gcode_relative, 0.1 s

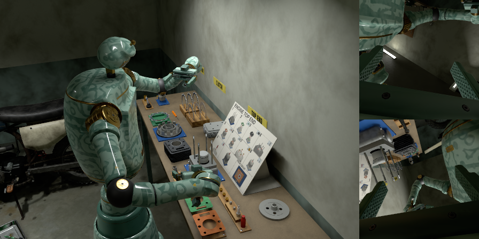R 368 -258 205, -31 88 -36, -95 -29 13, 110. L 334 135 438, -40 -91 -10, 91 -40 -4, 110. Base. Camera 380 -1330 976, -3 89 -45, 100 0 -6

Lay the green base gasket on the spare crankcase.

T1 G91 G1 X3.5 Y1.5 Z-23.7 A-6.0 B-0.7 C-0.3 S110.0
